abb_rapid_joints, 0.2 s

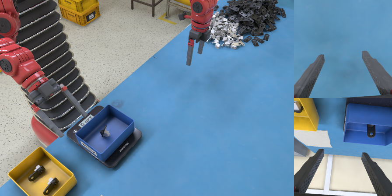R joints 34 9 32 37 74 -26 27, 596 -312 146, 79 0 -62, 0 100 0, 80. L joints 37 32 -20 1 4 -33 5, 702 235 89, 0 0 -100, 0 100 0, 80. Torso joints 671. Camera 1042 -526 762, -40 52 -75, 80 61 -1
T_ROB_R: MoveAbsJ [34.3,8.5,31.7,36.8,74.4,-26.3,26.7], vmax, fine, tool0;
T_ROB_R: g_MoveTo 80.0;
T_ROB_L: MoveAbsJ [36.8,31.9,-20.5,1.2,3.7,-33.0,4.7], vmax, fine, tool0;
T_ROB_L: g_MoveTo 80.0;
Set_torso [670.7];

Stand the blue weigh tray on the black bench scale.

Stop;
